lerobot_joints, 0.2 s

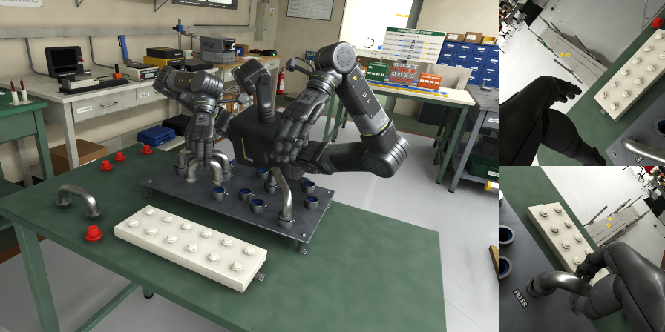R joints 145 11 -91 86 103 -69 40, 507 103 1015, 0 0 -100, 77 64 0, 18, tips 15 28 124, 23 61 125, 6 61 125, -10 43 55, -22 42 51. L joints 155 59 -81 88 95 -108 30, 473 356 1134, 0 0 -100, -100 0 0, 96, tips 15 12 123, 21 -106 124, 4 -106 125, -13 -107 122, -28 -104 102. Torso joints 103. Base. Camera 1082 730 1411, -70 -57 -43, -66 75 8
{"right_j1.pos": 144.9, "right_j2.pos": 10.8, "right_j3.pos": -90.9, "right_j4.pos": 86.1, "right_j5.pos": 102.9, "right_j6.pos": -68.9, "right_j7.pos": 40.4, "right_grip.pos": 19, "right_thumb_x.pos": 14.9, "right_thumb_y.pos": 27.9, "right_thumb_z.pos": 123.8, "right_index_x.pos": 23.4, "right_index_y.pos": 61.0, "right_index_z.pos": 125.5, "right_middle_x.pos": 6.4, "right_middle_y.pos": 60.9, "right_middle_z.pos": 125.0, "right_ring_x.pos": -9.7, "right_ring_y.pos": 43.3, "right_ring_z.pos": 55.4, "right_little_x.pos": -22.0, "right_little_y.pos": 42.0, "right_little_z.pos": 50.9, "left_j1.pos": 154.9, "left_j2.pos": 59.1, "left_j3.pos": -80.7, "left_j4.pos": 87.6, "left_j5.pos": 94.9, "left_j6.pos": -108.5, "left_j7.pos": 29.7, "left_grip.pos": 100, "left_thumb_x.pos": 15.1, "left_thumb_y.pos": 12.0, "left_thumb_z.pos": 123.1, "left_index_x.pos": 21.1, "left_index_y.pos": -105.7, "left_index_z.pos": 124.2, "left_middle_x.pos": 4.0, "left_middle_y.pos": -106.2, "left_middle_z.pos": 125.3, "left_ring_x.pos": -12.5, "left_ring_y.pos": -106.9, "left_ring_z.pos": 121.5, "left_little_x.pos": -28.1, "left_little_y.pos": -104.4, "left_little_z.pos": 102.2, "t1.pos": 102.8, "forward.pos": 0.0, "left.pos": 0.0, "turn_left.pos": 0.0}

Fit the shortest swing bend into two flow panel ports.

{"right_j1.pos": 145.6, "right_j2.pos": 5.5, "right_j3.pos": -89.3, "right_j4.pos": 86.9, "right_j5.pos": 103.0, "right_j6.pos": -67.7, "right_j7.pos": 43.3, "right_grip.pos": 3, "right_thumb_x.pos": 16.8, "right_thumb_y.pos": 43.2, "right_thumb_z.pos": 119.7, "right_index_x.pos": 22.3, "right_index_y.pos": 53.1, "right_index_z.pos": 122.8, "right_middle_x.pos": 5.6, "right_middle_y.pos": 53.7, "right_middle_z.pos": 121.5, "right_ring_x.pos": -9.8, "right_ring_y.pos": 42.8, "right_ring_z.pos": 55.5, "right_little_x.pos": -21.7, "right_little_y.pos": 42.0, "right_little_z.pos": 50.9, "left_j1.pos": 154.9, "left_j2.pos": 59.1, "left_j3.pos": -80.7, "left_j4.pos": 87.7, "left_j5.pos": 94.9, "left_j6.pos": -108.4, "left_j7.pos": 29.8, "left_grip.pos": 100, "left_thumb_x.pos": 15.1, "left_thumb_y.pos": 12.0, "left_thumb_z.pos": 123.1, "left_index_x.pos": 21.1, "left_index_y.pos": -105.7, "left_index_z.pos": 124.2, "left_middle_x.pos": 4.0, "left_middle_y.pos": -106.2, "left_middle_z.pos": 125.3, "left_ring_x.pos": -12.5, "left_ring_y.pos": -106.9, "left_ring_z.pos": 121.5, "left_little_x.pos": -28.1, "left_little_y.pos": -104.4, "left_little_z.pos": 102.2, "t1.pos": 103.5, "forward.pos": -0.1, "left.pos": 0.0, "turn_left.pos": 0.0}
